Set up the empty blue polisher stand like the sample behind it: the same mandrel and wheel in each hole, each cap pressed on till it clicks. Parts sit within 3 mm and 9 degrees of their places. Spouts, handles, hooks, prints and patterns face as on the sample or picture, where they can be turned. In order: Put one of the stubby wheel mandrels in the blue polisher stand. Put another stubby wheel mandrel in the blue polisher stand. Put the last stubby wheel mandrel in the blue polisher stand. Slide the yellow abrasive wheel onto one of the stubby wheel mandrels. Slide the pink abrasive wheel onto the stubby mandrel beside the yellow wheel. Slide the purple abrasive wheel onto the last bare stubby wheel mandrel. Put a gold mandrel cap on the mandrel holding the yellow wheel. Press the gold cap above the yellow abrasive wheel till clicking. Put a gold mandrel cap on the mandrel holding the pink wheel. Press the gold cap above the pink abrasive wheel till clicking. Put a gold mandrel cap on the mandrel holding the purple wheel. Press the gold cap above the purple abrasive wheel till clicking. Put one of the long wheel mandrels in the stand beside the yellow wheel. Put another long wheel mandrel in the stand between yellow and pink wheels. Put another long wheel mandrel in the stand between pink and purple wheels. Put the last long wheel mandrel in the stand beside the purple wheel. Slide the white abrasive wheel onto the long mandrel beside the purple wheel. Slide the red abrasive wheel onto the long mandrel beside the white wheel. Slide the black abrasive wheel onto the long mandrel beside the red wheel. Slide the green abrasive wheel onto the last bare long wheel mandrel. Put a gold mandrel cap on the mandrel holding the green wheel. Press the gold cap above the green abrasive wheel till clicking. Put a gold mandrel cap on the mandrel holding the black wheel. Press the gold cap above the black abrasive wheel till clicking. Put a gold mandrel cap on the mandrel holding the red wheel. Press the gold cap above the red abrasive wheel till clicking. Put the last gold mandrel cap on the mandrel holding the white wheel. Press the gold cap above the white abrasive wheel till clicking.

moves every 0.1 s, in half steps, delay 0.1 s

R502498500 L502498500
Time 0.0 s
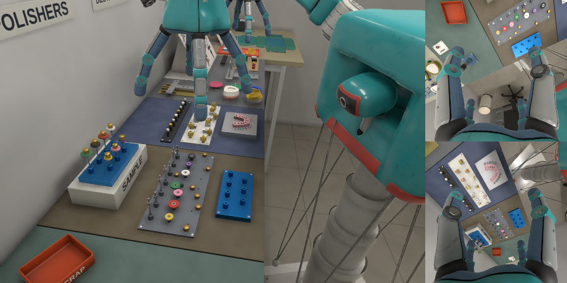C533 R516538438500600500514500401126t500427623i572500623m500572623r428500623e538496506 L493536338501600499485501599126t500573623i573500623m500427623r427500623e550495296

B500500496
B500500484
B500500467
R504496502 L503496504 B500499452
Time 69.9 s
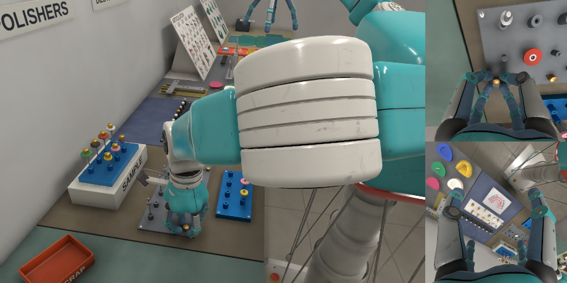C533 R540538468500600500474500403126t500427623i572500623m500572623r428500623e587496522 L489616346500600499448500586019t500516624i516500623m500484623r483500623e515521292

hold
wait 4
Lt500499500i499500500r501500500
Lt500494500i495500500m500504501r505500500
L500500500m500505500
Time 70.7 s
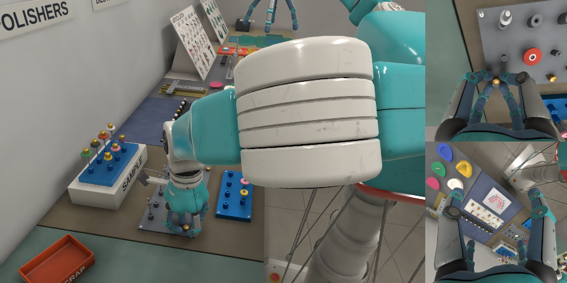C533 R540538468500600500474500403126t500427623i572500623m500572623r428500623e587496522 L489616346500600499448500586019t500516624i516500623m500484623r483500623e515521292

Lt500494500i494500500r505500500
Lt500494500i494500500m500506500r506500500
Lt500497500i494500500m500501500r506500500
Lt500498499i497500499m500502499r502500499
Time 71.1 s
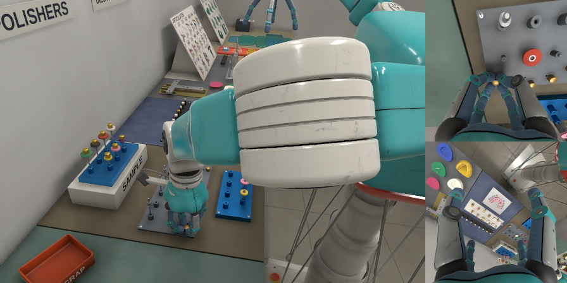C533 R540538468500600500474500403126t500427623i572500623m500572623r428500623e587496522 L489616346500600500448500586009t500510624i511500624m500487624r488500624e514521292

L502498498t500495497i493500496m500507496r506500496
L502490498
L502478500
L502460500500498500500m500506497
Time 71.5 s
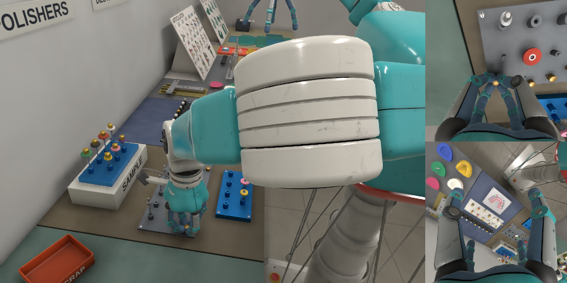C533 R539538468500600500474500403126t500427623i572500623m500572623r428500623e587496522 L489615346500600500448500586008t500509624i510500624m500488623r489500623e515521292

L504446500500496500500
L513428508
L530420516500496500500
L557436531500496500500
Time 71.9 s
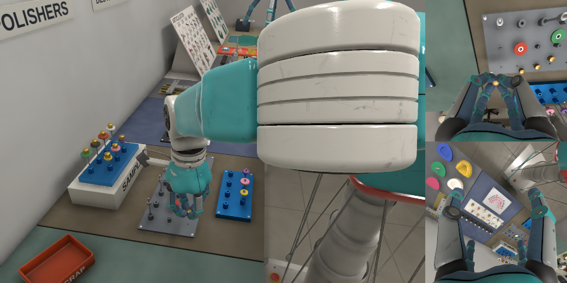C533 R539538468500600500474500403126t500427623i572500623m500572623r428500623e587496522 L490603347500600500447500585007t500509624i510500624m500488623r489500623e517515289

L577464543500496498500e500472516
L587484551500496498500e490480529
L589496551500496500500e485486539
L579502544500496500500
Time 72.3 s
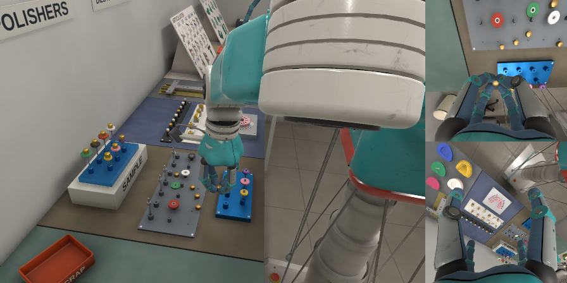C533 R539538468500600500474500403126t500427623i572500623m500572623r428500623e586496522 L507596356500600500444500583007t500509624i510500624m500488623r489500623e518509292

L566506536
L545510526500496500500
L526514515500496500500
L511508505
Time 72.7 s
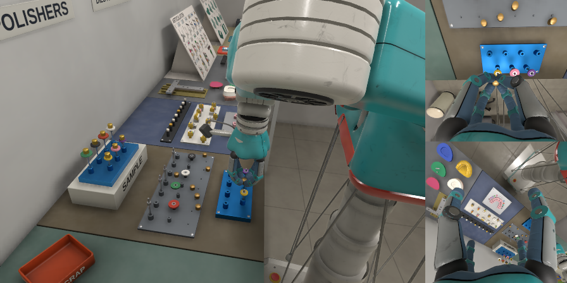C533 R540538468500600500474500403126t500427623i572500623m500572623r428500623e586496522 L519598364499600499442500581007t500509624i510500624m500488623r489500623e514508300

hold
hold
hold
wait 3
L502502500
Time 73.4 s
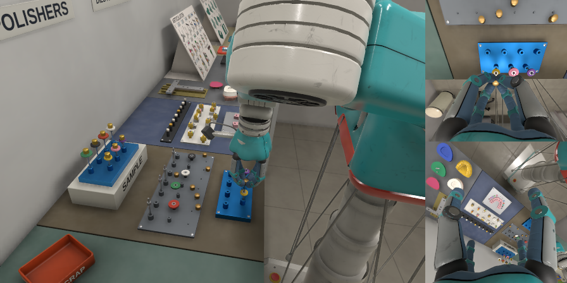C533 R539538468500600500474500403126t500427623i572500623m500572623r428500623e587496522 L519599364500600499441500581007t500509624i510500624m500488623r489500623e514509301

L500508500
L500510500
L502510500
L502508500
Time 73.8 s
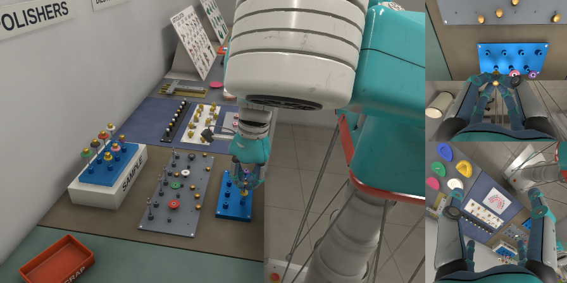C533 R539538468500600500474500403126t500427623i572500623m500572623r428500623e587496522 L519601364500600499441500581007t500509624i510500624m500488623r489500623e513510302

L500508500
L502510500
L502510500t500495497m500505498r504500498
L502506500
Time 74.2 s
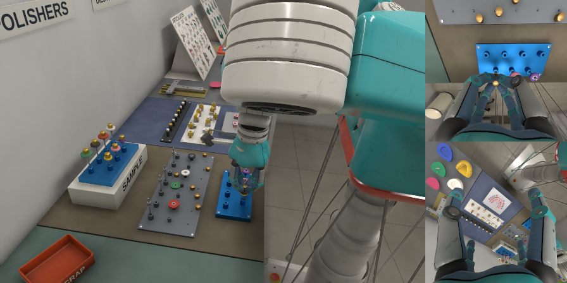C533 R539538468500600500474500403126t500427623i572500623m500572623r428500623e587496522 L519603364500600500441500581007t500509624i510500624m500488623r489500623e512512302

L500504498
hold
hold
hold
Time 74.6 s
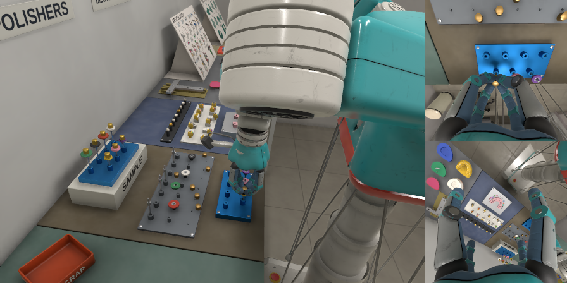C533 R539538468500600500474500403126t500427623i572500623m500572623r428500623e587496522 L519605364500600500441500581008t500509623i510500624m500488623r489500623e512513303

L502498500t500498499i497500498m500503499r503500499
Lt500499500i499500500m500501500r501500500
L502500500t500502500i502500500m500498500r498500500
Lt500503500i503500500m500497500r497500500
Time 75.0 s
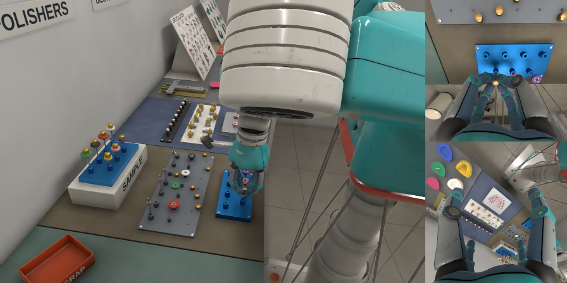C533 R540538468500600500474500403126t500427623i572500623m500572623r428500623e587496522 L519605364500600500441500581009t500510624i511500624m500487624r488500624e512513303

Lt500504500i504500500m500496500r496500500
Lt500503500r496500500
Lt500503500i503500500m500499500r499500500
hold
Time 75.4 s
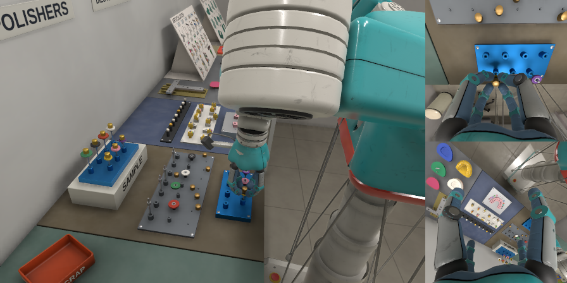C533 R539538468500600500474500403126t500427623i572500623m500572623r428500623e587496522 L519605364500600500441500581016t500514624i514500624m500484624r485500623e512513303

Li500500499
Lm500501500
hold
hold
L502486498m500501499
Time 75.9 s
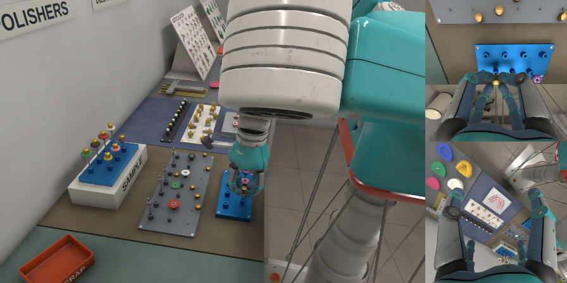C533 R539538468500600500474500403126t500427623i572500623m500572623r428500623e587496522 L519605364500600499441500581017t500515624i514500623m500485624r485500623e512513303

L502476498t500495499i496500500m500506499r505500499
L502480498t500494500r505500500
L502490498t500494500i495500500m500505500r505500500
Lt500495500i495500500m500505500r505500500
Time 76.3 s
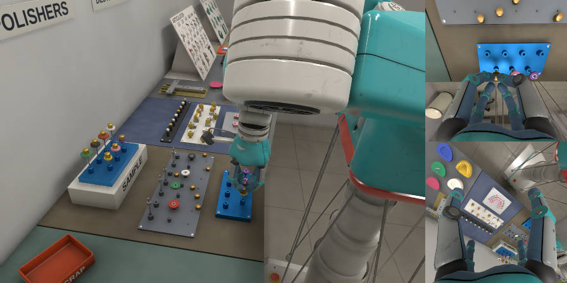C533 R540538468500600500474500403126t500427623i572500623m500572623r428500623e587496522 L519602364500600499441500581008t500511623i512500623m500489623r488500623e513511302

L502500500t500494500i495500500m500505500r505500500
L502506500t500494500i495500500m500505500r506500500
L502510498i494500500m500506500r506500500
L502512498t500496498i495500498m500504498r505500498
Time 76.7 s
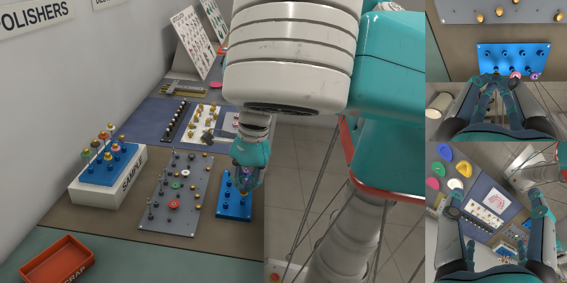C533 R540538468500600500474500403126t500427623i572500623m500572623r428500623e587496522 L519602364500600500441500581000t500506624i509500624m500492624r491500625e513512302

L502520496t500493495i489500493m500511493r511500493
L501524494e495508507
L501526492i490500494m500510494e495512507
L503526492
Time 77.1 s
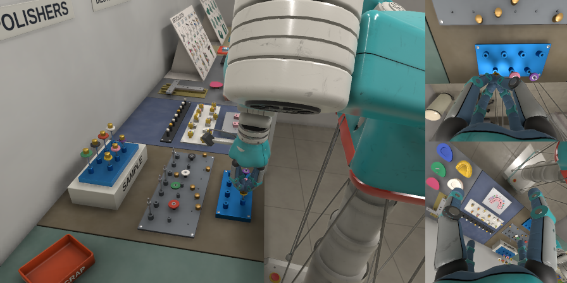C533 R540538468500600500474500403126t500427623i572500623m500572623r428500623e586496522 L519603364499600500441499581000t500506623i508500623m500493623r492500624e512512302

L503524492
hold
hold
L503512494
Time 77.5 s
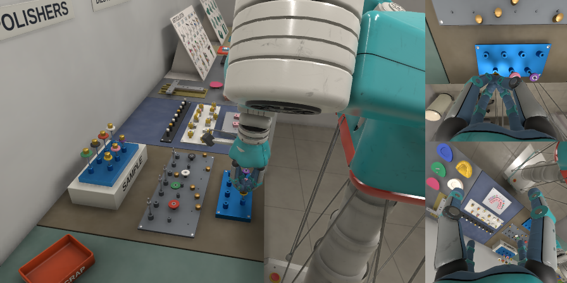C533 R540538468500600500474500403126t500427623i572500623m500572623r428500623e586496522 L519603364499600501441499581000t500506623i508500623m500493623r492500624e512512302

L502498496
L502484498t500497498i495500496m500505497r506500496
L500472498500498500500t500505499i503500498m500496499r497500498
L484468498500486500500t500510500i508500500m500491500r492500500
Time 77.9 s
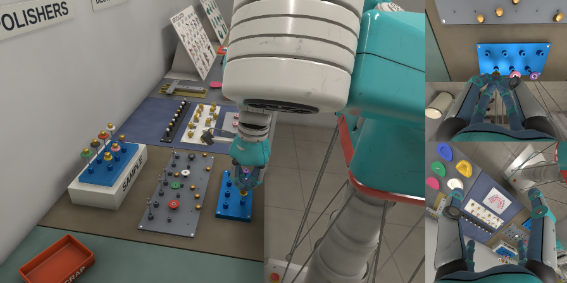C533 R539538468500600500474500403126t500427623i572500623m500572623r428500623e586496522 L519601364500600500441500581000t500506623i508500623m500493623r492500623e513511302

L464472496500474500500t500510500i508500500m500491500r492500500
L438482493500468500500r493500501
L419494490500466500500i504500501m500496501e501504492
L415512490500468500500e494512501
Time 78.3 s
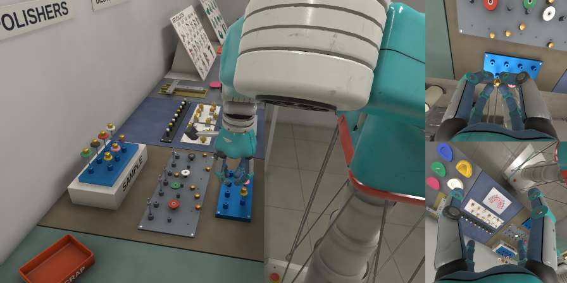C533 R539538468500600500474500403126t500427623i572500623m500572623r428500623e586496522 L509597363500600500427500568018t500516623i515500623m500485623r484500623e515509299

L423528491500468500500e489522509
L446542494500468500500e486528512
L472548495500468500500
L490540499502468502500
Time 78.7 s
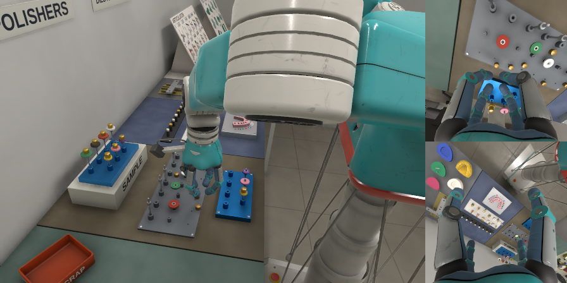C533 R539538468500600500474500403126t500427623i572500623m500572623r428500623e587496522 L495604361501600499412501548019t500517623i517500623m500484623r483500623e513513300

L498526500502470502500
L500510500500482502500
hold
L502496500500500500500
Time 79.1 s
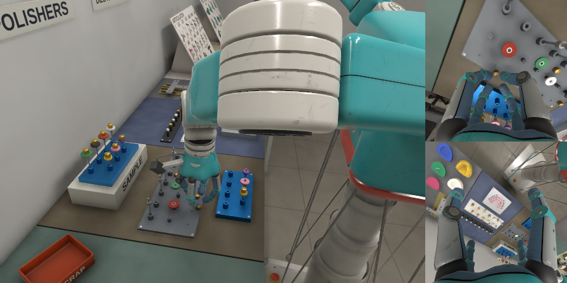C533 R539538468500600500474500403126t500427623i572500623m500572623r428500623e587496522 L494609361500600500405500532019t500517623i517500623m500484623r483500623e511517302

hold
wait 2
L502512498
L502524498
L502528500
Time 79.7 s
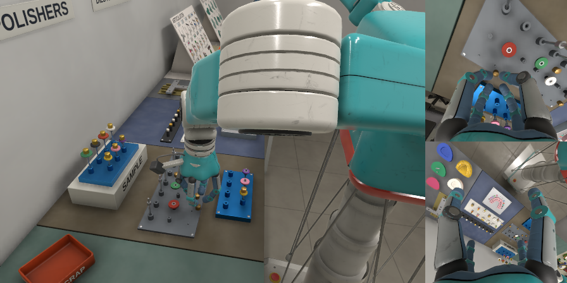C533 R540538468500600500474500403126t500427623i572500623m500572623r428500623e587496522 L494610361500600500405500533019t500517623i517500623m500484623r483500623e511517302

L502524500
L502516500
L500508500t500496500i495500500m500504500r505500500
Lt500495500m500505500
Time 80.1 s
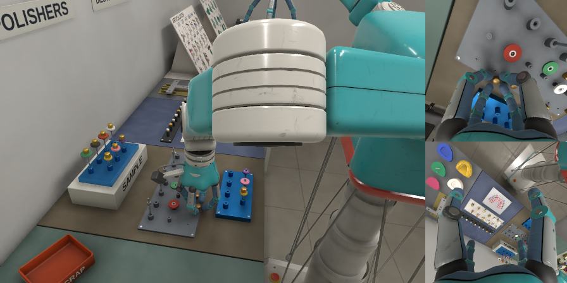C533 R539538468500600500474500403126t500427623i572500623m500572623r428500623e587496522 L494616361500600500405500533019t500517623i517500623m500484623r483500623e510521303

Li494500500m500506500r506500500
Lt500495500i494500500m500506500r506500500
Lt500495501i494500500m500506500r506500500
Lt500499500i498500499m500502499r502500499
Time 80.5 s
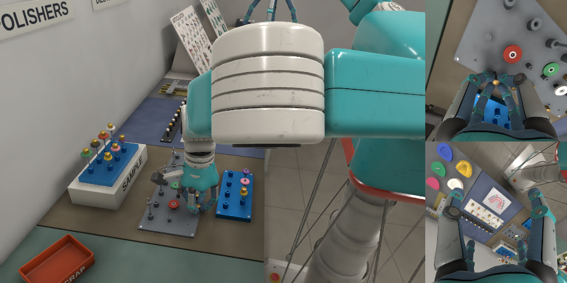C533 R539538468500600500474500403126t500427623i572500623m500572623r428500623e587496522 L494616361500600500405500533010t500512623i512500624m500488624r488500624e510521303

L502498498t500497498i494500496m500507496r506500496
L502498498t500497497
L502488500m500506497
L502476500500502500500m500505497
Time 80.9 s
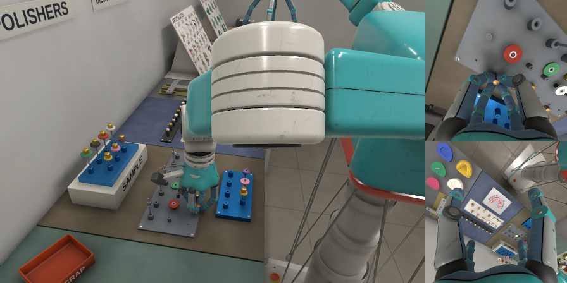C533 R539538468500600500474500403126t500427623i572500623m500572623r428500623e587496522 L494616361500600500405500533008t500511623i511500623m500490623r489500623e510521303

L502458500500512500500
L506442501500526500500
L523424509500532500500e515454492
L542418519500532500500
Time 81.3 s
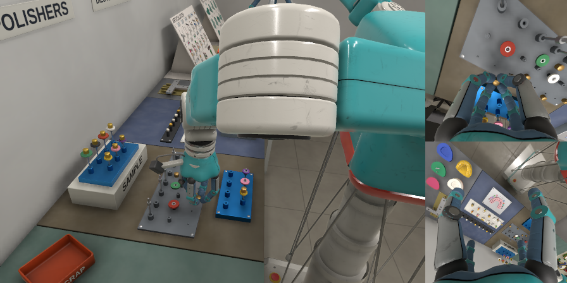C533 R539538468500600500474500403126t500427623i572500623m500572623r428500623e587496522 L495608361500600500409500541008t500511623i511500623m500490623r489500623e511517301

L571440531500532502500
L590470539500532500500
L592492539498532500500
L580504536498532500500
